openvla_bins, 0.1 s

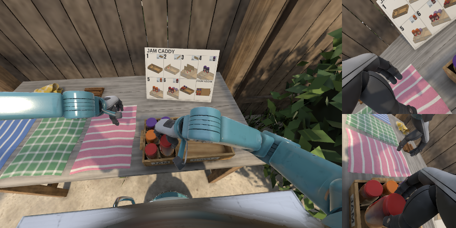R -17 98 457, 0 61 79, -75 -52 40, 43, tips 15 17 124, 21 74 125, 4 75 125. L -230 7 543, 0 59 81, 6 81 -59, 61, tips 15 -9 125, 21 -84 126, 4 -85 125. Base. Camera 1396, 0 -60 -80

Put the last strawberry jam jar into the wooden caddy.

128 130 130 128 128 128 75 128 128 128 128 128 128 128 128 128 128 128 128 128 128 128 162 128 128 128 128 128 128 128 128 128 128 128 128
